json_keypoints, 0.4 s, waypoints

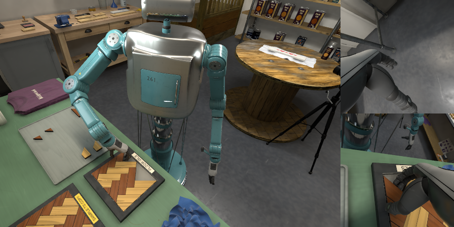R 354 -151 834, 5 -21 -98, -24 95 -21, 48, tips 14 16 125, 24 80 125, 6 78 125. L 152 391 576, -34 24 -91, -94 -1 34, 96, tips 15 12 123, 21 -106 124, 4 -106 125. Base. Camera 886 190 1680, -74 -12 -66, -22 97 7
{"right": {"points": [348.5, -126.2, 950.8, 362.4, -183.3, 840.8, 346.0, -119.2, 826.3], "thumb": [14.5, 16.3, 124.6], "index": [23.9, 80.3, 125.2], "middle": [6.5, 77.7, 125.3]}, "left": {"points": [192.3, 362.2, 684.8, 97.5, 390.6, 595.5, 206.4, 391.3, 555.5], "thumb": [15.2, 12.0, 123.1], "index": [21.2, -105.7, 124.2], "middle": [4.1, -106.2, 125.3]}, "base": [0.0, 0.0, 0.000]}

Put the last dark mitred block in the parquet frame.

{"right": {"points": [347.8, -129.4, 955.9, 359.8, -179.5, 842.7, 343.9, -116.8, 832.2], "thumb": [14.7, 15.7, 124.6], "index": [23.5, 77.6, 125.1], "middle": [6.4, 76.2, 125.2]}, "left": {"points": [192.6, 361.8, 685.0, 97.8, 390.2, 595.7, 206.7, 391.0, 555.7]}, "base": [0.0, -0.1, 0.000]}
